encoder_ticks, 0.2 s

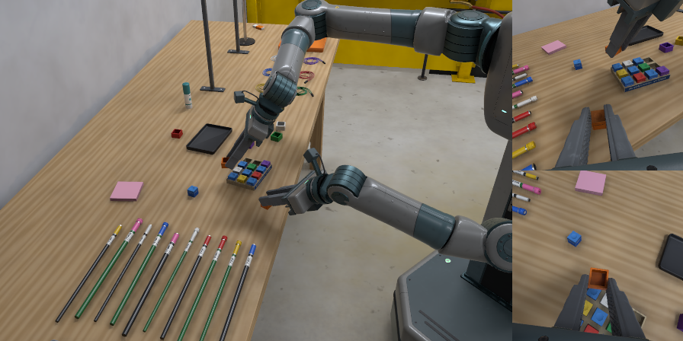R joints 87 70 -99 109 -128 75 86, 631 -542 76, 41 -35 -84, -63 -77 1, 28. L joints 52 -10 -57 71 -126 52 -17, 646 -355 66, 21 -81 -55, -97 -26 0, 21. Torso joints 661. Camera 1218 405 866, -46 -65 -60, -80 60 -4
3038,2850,922,3288,587,2902,3024,28,2644,1931,1398,2851,615,2635,1855,21,661

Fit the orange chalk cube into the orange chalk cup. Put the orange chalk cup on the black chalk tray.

3044,2874,920,3300,607,2815,2884,17,2664,1935,1405,2846,663,2653,1818,10,662
